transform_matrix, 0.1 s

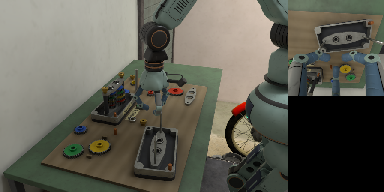R 396 284 923, 0 0 -100, 44 90 0, 30, tips 0 -23 133, 20 12 133, -20 12 132. Base. Camera 167 985 1353, 31 -84 -45, -94 -35 -1
matrix: -0.896 0.444 0.001 0.396 0.444 0.896 0.003 0.284 0.000 0.003 -1.000 0.923; gripper: 0.030; thumb: 0.000 -0.023 0.133; index: 0.020 0.012 0.133; middle: -0.020 0.012 0.132
base: 0.000 0.000 0.000

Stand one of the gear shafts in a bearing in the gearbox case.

matrix: -0.888 0.460 0.000 0.420 0.460 0.888 0.002 0.238 0.001 0.002 -1.000 0.937; middle: -0.020 0.012 0.133
